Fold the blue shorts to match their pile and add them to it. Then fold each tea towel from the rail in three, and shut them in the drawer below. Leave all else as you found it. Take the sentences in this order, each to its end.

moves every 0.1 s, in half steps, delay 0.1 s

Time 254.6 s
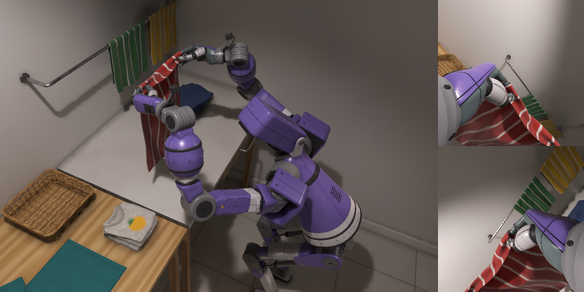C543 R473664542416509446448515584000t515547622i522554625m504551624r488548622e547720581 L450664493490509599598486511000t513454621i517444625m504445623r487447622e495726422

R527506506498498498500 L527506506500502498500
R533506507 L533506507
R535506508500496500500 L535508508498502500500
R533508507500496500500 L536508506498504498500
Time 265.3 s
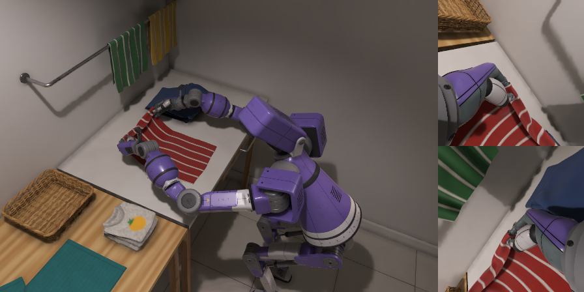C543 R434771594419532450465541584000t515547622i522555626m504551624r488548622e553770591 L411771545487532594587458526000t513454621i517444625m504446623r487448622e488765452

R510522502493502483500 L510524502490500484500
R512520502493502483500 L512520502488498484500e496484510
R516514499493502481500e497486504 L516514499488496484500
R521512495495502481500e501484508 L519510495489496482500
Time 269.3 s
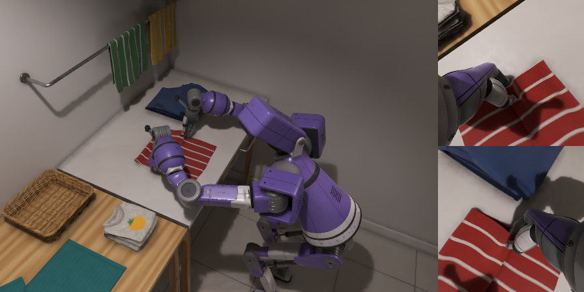C543 R471792581464579450527560576004t515538624i521557625m504557625r488557622e552765592 L447793532516579560542440568006t515463624i521442625m504442625r487442621e487757457

R502500502502500500500t500495500i500505500m500505500r500505500 L498498498t500504500i500496500m500496500r500496500
R502498502t500498500r500504500 L498498498498500502500t500502500i500497500
R500496500502500498500t500497500i500504500m500503500r500504500 Lt500503500i500496500m500497500r500496500
R500496500m500503500r500503500 L500498498498498502500m500497500
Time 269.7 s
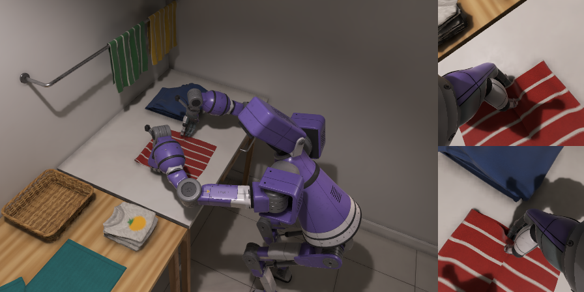C543 R471792581464580451527559576016t515531624i521562625m504563625r488563622e552764592 L447792531515580558543441569016t515469624i521438625m504437625r487437621e487757458

R504494503502500498500m500502500 L499496494498498502500m500498500
R509494507504502499500t500498500i500502500r500502500e507488509 L500492490496500501500t500501500i500499500r500499500
R511492510504502499500t500499500e510482514 L500490486496500501500t500501500
R511492508504500499500t500499500m500501500e508482511 L500490486496500501500i500499500m500499500r500499500
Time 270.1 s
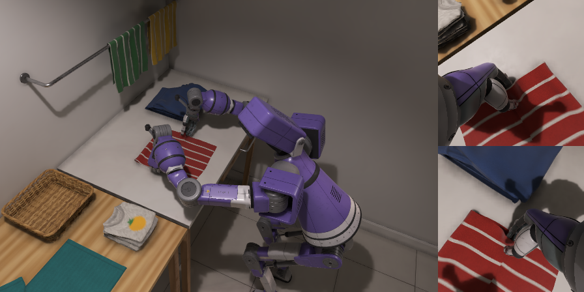C543 R472791582465581454528556578021t515529624i521565625m504565625r488566622e553761594 L447791530514581557543443571021t515471624i521435625m504435625r487435621e486756457

R511490508504500499500e507486509 L500492486496500501500t500501500
R511492508505500497500t500499500m500501500r500501500e507484509 L500492488496500501500t500501500i500499500m500499500r500499500
R511492510e507484509 L500492488496498501500t500501500
R511490510502500498500e507484509 L500492488496498501500
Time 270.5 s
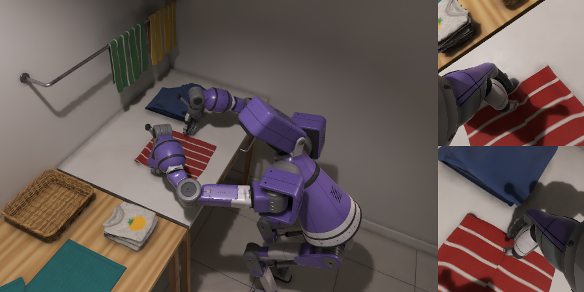C543 R474789584466583456529553579023t515528624i521566625m504566625r488567622e554758596 L447789527513583554543446572023t515472624i521434625m504434625r487434621e486755455

R507494505502500498500 L501494492
hold
L500500500
hold
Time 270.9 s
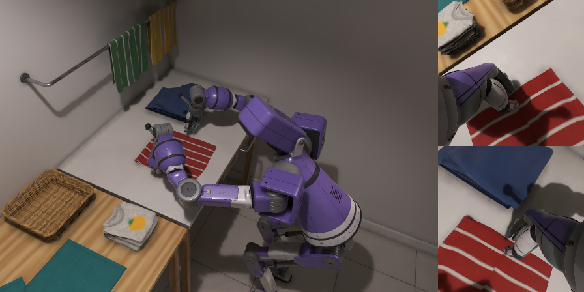C543 R476788585467584457530552580023t515528624i521566625m504566625r488567622e555757597 L447788525512584553543447573023t515472624i521434625m504434625r487433621e486754455

Rt500499500i500501500m500501500 L500500500t500501500i500499500m500499500r500499500
R496494501502502500500 L498494502498500502500
R491486503504502501500t500498500i500502500m500501500r500501500e492480497 L493486503495500503500t500502500i500499500m500499500r500499500
R489476504506500499500m500501500e489466494 L491478507495500505500m500499500
R485470506509500497500t500498500i500502500m500502500r500502500e485458490 L487470508493498507500t501502500i500498500m500498500r500498500
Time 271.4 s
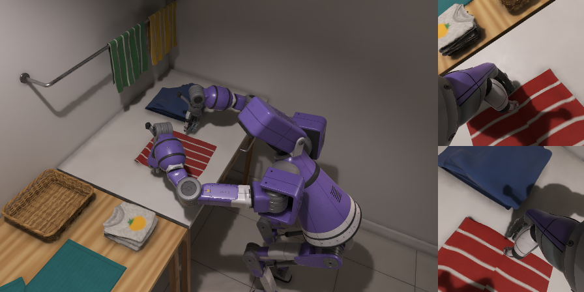C543 R475787585466585459530551580025t515527624i521567625m504567625r488567622e554755596 L446787526511585552543449574025t514473624i521433625m504433625r487433622e486753456

R481466505512502498500e480460483 L484466510491498509500
R481466507514502498500t500498500i500502500m500502500r500502500e481466481 L482466511490500511500t500502500i500498500m500498500r500498500
R479474505514494498500 L484476512488508510500
R479486507515486496500m500501500r500502500 L484484512489514508500i500499500m500499500r500499500
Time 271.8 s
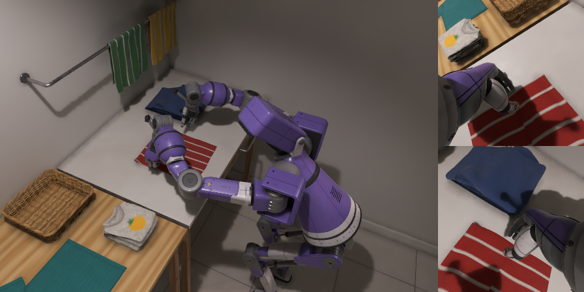C543 R471780587468589467531543585030t515524624i521569625m504569625r488570622e549746592 L442780528505589546547457577030t515476624i521431625m504431625r487430622e487747463

R479490505515480494500m500501500r500501500 L484488514489520508500m500499500
R479492503515476494500t500499500i500501500m500501500r500501500 L484492514487524508500t500501500i500499500m500499500r500499500
R482492501513476496500 L486492512487524508500
R481494503515476496500t500498500i500501500m500501500r500501500 L486494512487526508500t500502500i500498500m500499500r500498500
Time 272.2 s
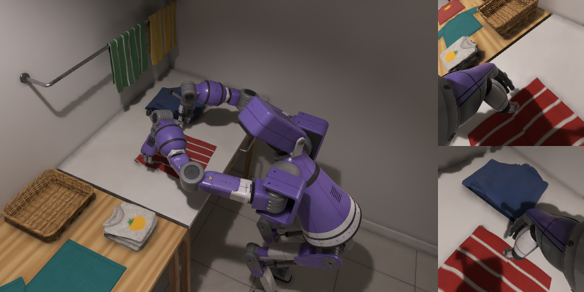C543 R466778588476593472519533593032t515524624i521570625m504570625r487571622e546743588 L439778530507593536561468573032t515477624i521430625m504430625r487429622e488743469

R484494501515474496500 L488494512487526508500t500501500
R484494500513474494500i500501500m500501500r500501500 L488494512489524508500t500501500m500499500
R484494501513476494500m500501500 L488494510489524508500t500501500m500499500
R484494501515476496500t501499500i500501500m500501500r500501500 L490496511487526508500i499499500m500499500r500499500
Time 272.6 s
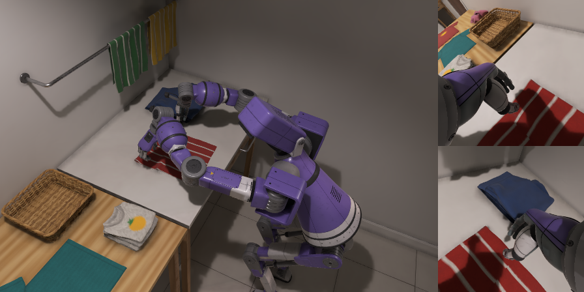C543 R464777589484596477504524597034t514522624i521571625m504571625r487572622e544741585 L436777532507596527573477564034t515478624i522428625m504429625r487428622e489742471

R484496501515474496500m500501500 L490496513487526508500t500501500
R484498500513474494500t500499500i500501500m500501500r500501500 L490496513487524506500t500501500i500499500m500499500
R486498500513476494500 L490498511487524506500
R486498500515476496500t500498500i500501500m500501500r500501500 L491498509489524508500t500502500i500499500m500499500r500499500
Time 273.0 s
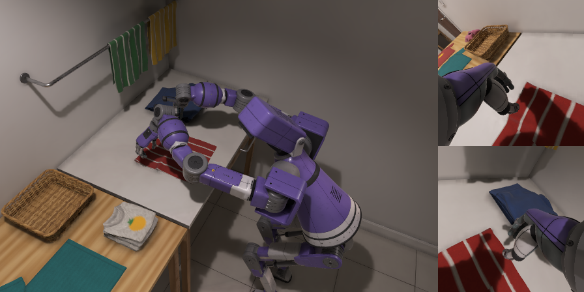C543 R460776589492599486485513598036t515521624i521572625m504573625r487573622e542740582 L434776534506599515586487549036t515479624i521427625m504427625r487427622e490740475

R486498500515474496500 L490498511489526508500m500499500
R486498500513474494500i500502500m500501500r500502500 L490498511487526508500i500499500m500499500r500499500e503490507
R486498500513476494500m500501500r500501500 L490500513487526508500m500499500
R484498500513476496500t500499500m500501500r500501500 L490500513489526506500t500501500i500499500m500499500r500499500
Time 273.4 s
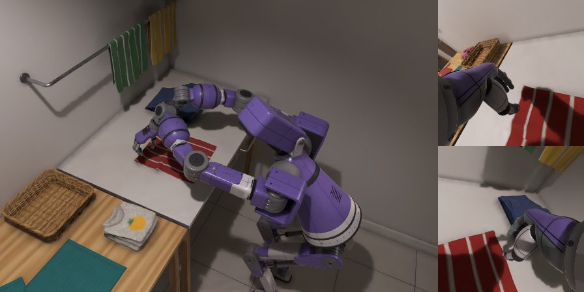C543 R458776590497600494469505595039t515520624i521573625m504574625r487574622e541739581 L432776535503600506594495535039t515480624i521426625m504426625r487426622e491739476

R483500493510472498500m500501500 L493502517491528505500
R481502491509470497500t500499500i500501500m500501500r500501500 L495502519493528505500t501502500i500499500m500499500r500498500
R481504491509470497500m500501500e498496498 L495504517493528505500i500499500
R483506493509472497500t500498500i500501500m500501500r500502500 L495506517493528505500i500498500m500498500
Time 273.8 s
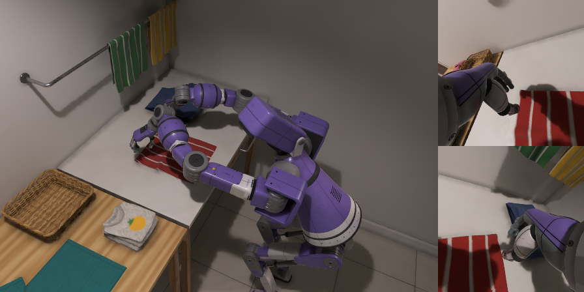C543 R455775591499600497451502587041t515519624i521575625m504575625r487575622e542740582 L429776537502600503599498516041t515481624i521425625m504425625r487425622e490739474

R485508496507472497500m500501500 L495508517493528503500t500501500
R484510498504472499500i500501500m500501500 L494510515495528503500t500501500r500499500
R484510498504472499500m500501500 L492510513495528503500
R484512500502472500500t500499500i500502500m500502500r500501500 L490510511498528502500t500502500i500499500m500499500r500498500
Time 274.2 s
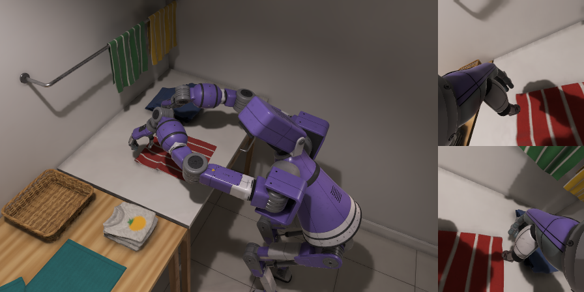C543 R451777590500600499431500573044t515517624i521576625m504576625r487577622e542741583 L427777541500600501600500491044t515483624i521424625m504423626r487423622e490741473

R484512500500472500500m500501500 L490512511500528500500t500501500
R486512502500472500500t500498500m500501500r500502500 L490514511500528500500t500502500i500499500m500499500
R486514500500470500500 L490514511500528500500i500499500
R486514500500472500500i500501501m500501500 L490512513500528500500i500499500m500499499r500499500
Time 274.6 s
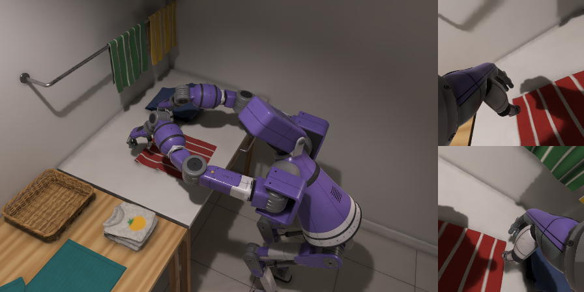C543 R448779590500600500419500558046t515516624i521578625m504578625r487578622e542742583 L426780543500600500596500473046t515484624i521423625m504423626r487422622e489743473

R486514500500472502500 L490514511500528500500i500499500
R486514498500474502500t500499500i500501500m500501500r500501500 L492516511500526500500t500501500i500499500m500499500
R490514500500480500500 L495514509502522500500
R492510501500482500500 L495510507502518500500
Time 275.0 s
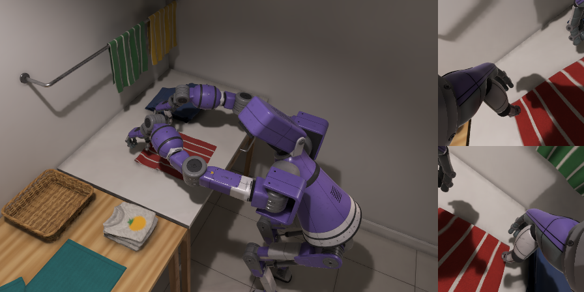C543 R445783590500600500408500539049t515515624i521579626m504579625r487579622e541745583 L424783546500600500588500452049t515485624i521422625m504421625r487421622e490746475

R494508501500486500500 L495508503500514500500
R496506499500490500500 L497506504500510500500
hold
R498500500
